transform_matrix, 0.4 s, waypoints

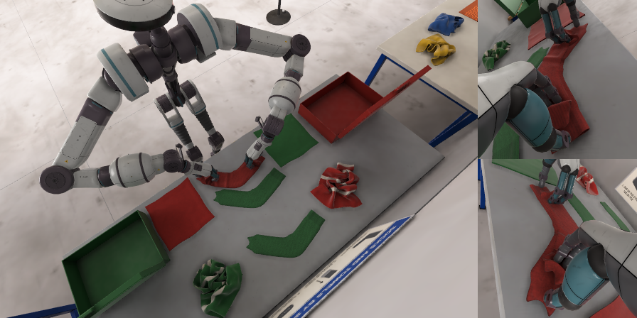R 440 -138 844, 0 -1 -100, 68 74 -1, 56, tips 22 20 154, 30 96 154, 6 96 155. L 521 130 843, 0 1 -100, -20 98 0, 56, tips 21 -20 153, 30 -96 155, 6 -96 154. Base. Camera 948 -192 1988, -38 20 -90, 59 80 -7
right matrix: -0.738 0.675 -0.004 0.440 0.675 0.738 -0.009 -0.138 -0.003 -0.009 -1.000 0.844; gripper: 0.056; thumb: 0.022 0.020 0.154; index: 0.030 0.096 0.154; middle: 0.006 0.096 0.155
left matrix: -0.980 -0.200 0.005 0.521 -0.200 0.980 0.005 0.130 -0.006 0.004 -1.000 0.843; gripper: 0.056; thumb: 0.021 -0.020 0.153; index: 0.030 -0.096 0.155; middle: 0.006 -0.096 0.154
base: 0.000 0.000 0.000

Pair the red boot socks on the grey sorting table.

right matrix: -0.738 0.675 -0.006 0.437 0.675 0.738 -0.010 -0.141 -0.002 -0.011 -1.000 0.843; gripper: 0.055
left matrix: -0.980 -0.200 0.003 0.519 -0.200 0.980 0.007 0.135 -0.005 0.006 -1.000 0.843; gripper: 0.055; index: 0.030 -0.095 0.154; middle: 0.007 -0.096 0.154
